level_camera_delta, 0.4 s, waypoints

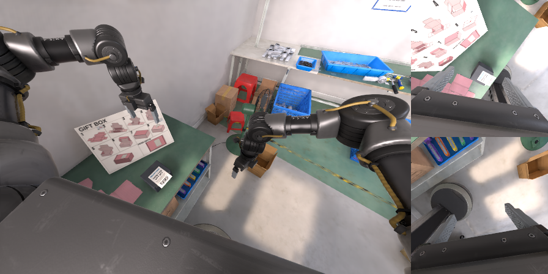R 178 617 304, 0 100 0, 73 0 68, 110. L -272 423 454, 0 100 0, 96 0 -29, 110. Base. Camera 1543, 0 78 63, 100 0 0

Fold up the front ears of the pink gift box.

R498501502500500500500 L498500501500500500500 B473500498
